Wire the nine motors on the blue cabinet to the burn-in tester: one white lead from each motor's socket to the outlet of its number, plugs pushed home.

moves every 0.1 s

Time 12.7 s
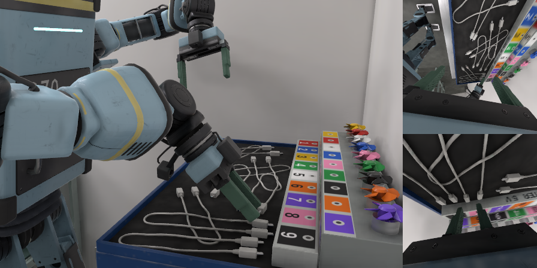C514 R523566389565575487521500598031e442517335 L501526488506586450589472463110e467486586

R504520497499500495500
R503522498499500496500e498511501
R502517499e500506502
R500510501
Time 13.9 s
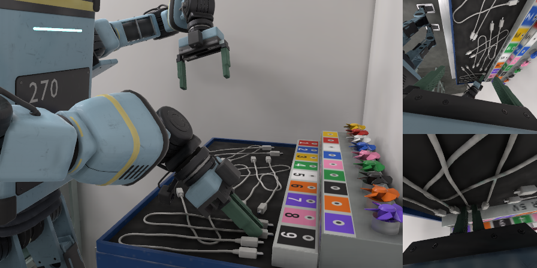C514 R524574388570570485521500598011e441522336 L501526488506586450589472463110e467486586

hold
hold
R500491501500499501500
R501478501497496502500
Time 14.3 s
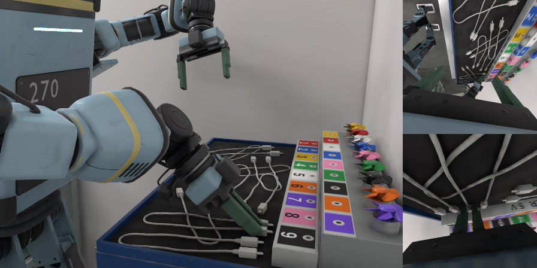C514 R524571388569571486519501598011e441521335 L501526488506586450589472463110e467486586

R503472497487487503500
R503476495476477505500
R503482494470471506500e504470498
R504487494469469506500e504471499
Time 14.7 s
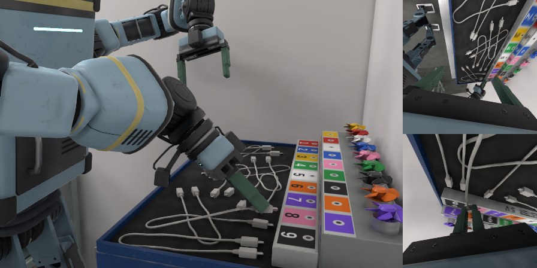C514 R525562387569571484489531594011e442510334 L501526488506586450589472463110e467486586

R504491493469469507500e503474500
R504493493469469507500e503476501
R504492493469469507500
R503494493469470508500
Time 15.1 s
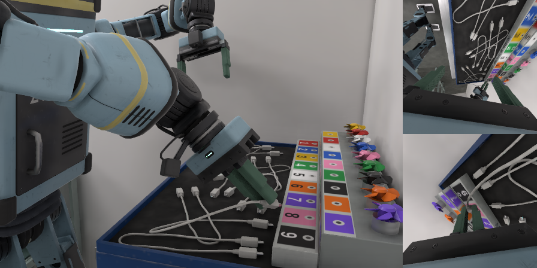C514 R527558383568571483443567548011e443500334 L501526488506586450589472463110e467486586

R504494493469469508500
R504496494469468508500
R503497494469469508500e502477507
R503498493469469508500e503477508 Le501503500
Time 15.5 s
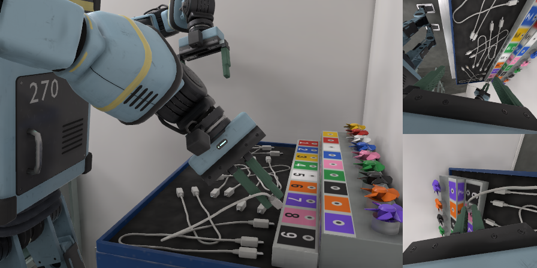C514 R529556380568571482427566484011e444490336 L501526488506586450589472463110e467486586

R504498493469469508500e503479508
R503502494469469509500e504484507
R505499494469469508500e501490504
R504501493470469509500e500498501
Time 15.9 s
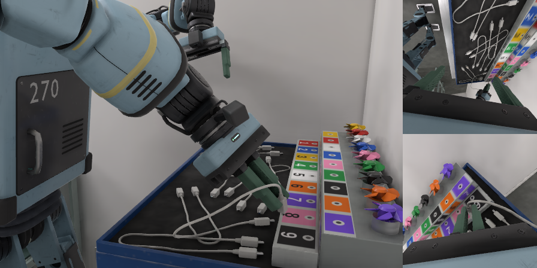C514 R531556377567571480442535427011e445483339 L501526488506586450589472463110e467487586

R505501494472471508500e500499501
R505504494475474507500e501505499
R507507495482482505500e503507500
R507511496490490503500
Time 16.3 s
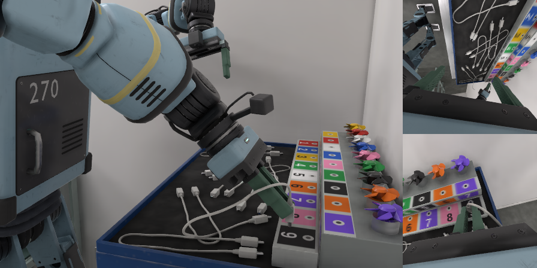C514 R533558375567571479466504406011e446485339 L501526488506586450589472463110e467487586

R505506498
R502502499499499500500
hold
hold
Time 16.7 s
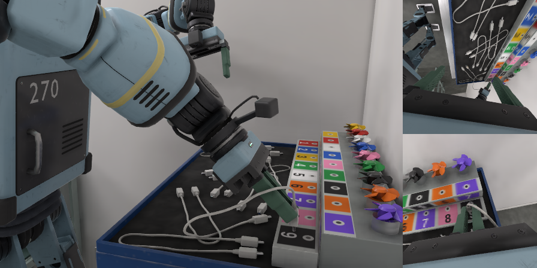C514 R534559375567571479470500405011e447485340 L501526488506586450589472463110e467487586

R508501497499500500500
R515501494
R514502495
R509503497
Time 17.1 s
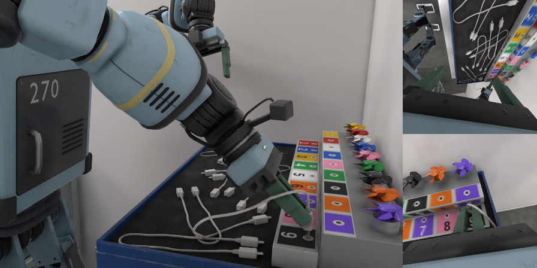C514 R539560373567571478470499405011e449486342 L501526488506586450589472463110e467487586

R504505498
R501506500
R500508500
R499511500
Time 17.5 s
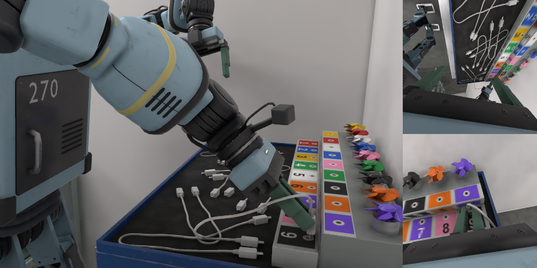C514 R540561372568570478470499405011e449488342 L501526488506586450589472463110e467487586

R499514500
R500517500
R500517500501499503500
hold
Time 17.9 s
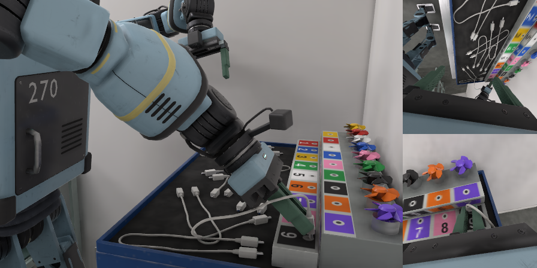C514 R540563373569569478470499405012e450489342 L501526488506586450589472463110e467487586

hold
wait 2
R500512499
R500514499
hold
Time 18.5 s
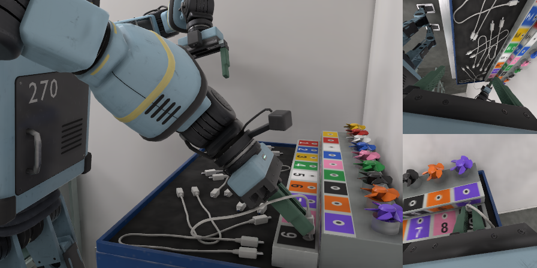C514 R540563373569569478470499404012e449489342 L501526488506586450589472463110e467487586

hold
hold
hold
hold
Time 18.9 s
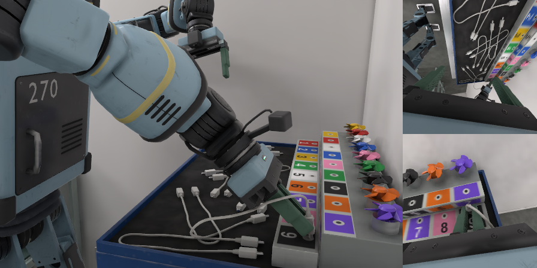C514 R540563373569569478470499404011e449489342 L501526488506586450589472463110e467487586

hold
hold
R500506499
R500500499
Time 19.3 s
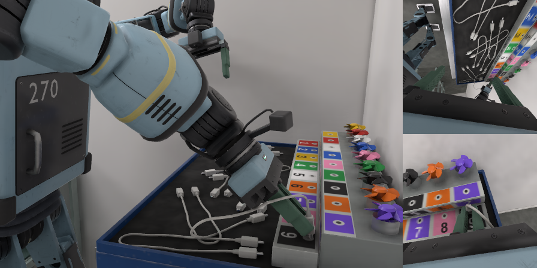C514 R540563373568570479471499404011e449489342 L501526488506586450589472463110e467487586

R500499499
hold
R500500500
hold
